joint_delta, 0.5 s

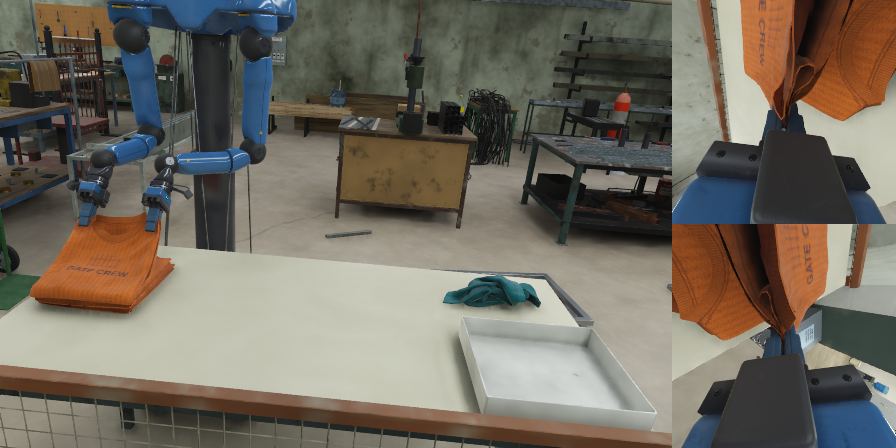R joints 5 -20 111 5 -50 -97, 455 -232 156, 66 1 -75, 75 1 66, 9. L joints -47 -4 97 -33 -66 -36, 452 -22 156, 66 1 -75, -75 -1 -66, 10. Torso joints 843. Base. Camera 1843 614 736, -94 -5 -35, -7 100 6

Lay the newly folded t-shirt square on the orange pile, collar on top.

R502490494504523495497 L492494494490508516497 B500500500
